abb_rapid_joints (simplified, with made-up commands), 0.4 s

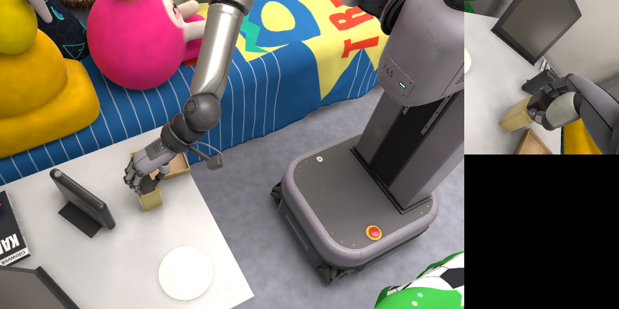R joints 105 25 52 84 50 41 -92, 649 -66 88, 21 1 -98, 98 0 21, 20, tips 12 27 102, 17 59 105, 3 60 105, -10 55 102. Torso joints 526. Camera 703 361 835, -27 -47 -84, -89 46 3
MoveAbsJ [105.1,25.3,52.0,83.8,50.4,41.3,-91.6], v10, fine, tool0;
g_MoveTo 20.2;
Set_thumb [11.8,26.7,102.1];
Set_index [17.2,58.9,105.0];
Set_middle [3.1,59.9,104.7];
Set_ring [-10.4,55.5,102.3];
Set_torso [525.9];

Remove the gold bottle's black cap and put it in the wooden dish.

MoveAbsJ [100.6,28.2,52.9,89.7,24.2,47.1,-73.2], v60, fine, tool0;
g_MoveTo 5.2;
Set_thumb [16.3,52.2,90.9];
Set_index [16.8,39.1,98.7];
Set_middle [3.4,52.1,101.8];
Set_ring [-10.4,55.7,102.3];
